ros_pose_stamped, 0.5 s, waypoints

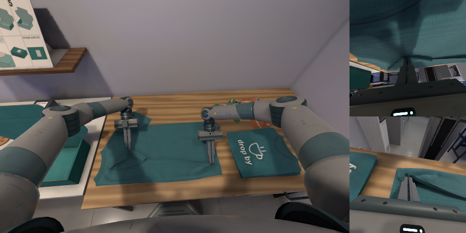R 397 -219 834, -77 -2 -64, -3 100 0, 3. L 492 245 841, -77 -3 -63, 3 -100 0, 3. Base. Head -3 52. Camera 133 -4 1582, 61 -3 -79, -5 -100 0
right_pose: {position: {x: 0.3972, y: -0.2191, z: 0.8335}, orientation: {x: 0.013, y: -0.906, z: 0.005, w: 0.423}}
right_gripper: {position: 0.0034}
left_pose: {position: {x: 0.4917, y: 0.2455, z: 0.8415}, orientation: {x: 0.904, y: 0.014, z: -0.428, w: 0.008}}
left_gripper: {position: 0.0032}
base: {forward: 0.0000, left: 0.0000, turn_left: 0.000}
head: {pan: -0.050, tilt: 0.906}

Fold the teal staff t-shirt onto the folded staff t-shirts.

right_pose: {position: {x: 0.3975, y: -0.2191, z: 0.8299}, orientation: {x: 0.013, y: -0.901, z: 0.007, w: 0.434}}
right_gripper: {position: 0.0021}
left_pose: {position: {x: 0.4915, y: 0.2465, z: 0.8320}, orientation: {x: 0.900, y: 0.014, z: -0.436, w: 0.007}}
left_gripper: {position: 0.0008}
base: {forward: 0.0001, left: 0.0000, turn_left: 0.000}
